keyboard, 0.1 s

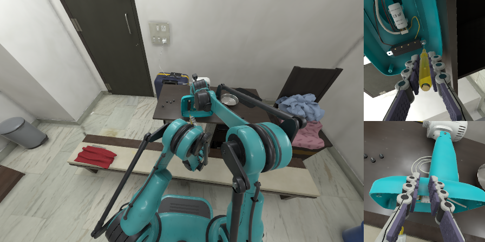R 93 554 713, 2 69 72, 100 -1 -2, 17. L 71 697 594, -20 19 96, -6 98 -21, 14. Camera 766, 0 77 64, 100 0 0

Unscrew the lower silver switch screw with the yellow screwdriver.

L> f1 i2 q2 l9 x14
